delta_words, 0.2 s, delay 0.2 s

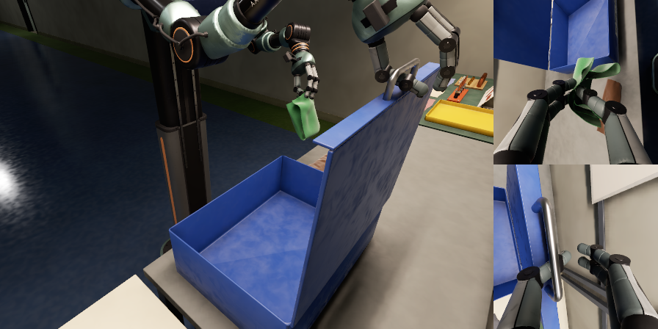R 250 114 393, 63 74 -23, 56 -64 -53, 9, tips 0 -15 146, 12 11 146, -12 11 147. L 199 314 924, 9 68 -73, -56 64 52, 0, tips 0 8 147, 12 -6 148, -12 -7 148. Base. Camera 1458, 0 54 84, 100 0 0

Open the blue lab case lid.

R left 1 away 1 tipaway 0 open 18t500492500i500510501m500510501 L away 1t500481491i500515493m500514494 B500500500
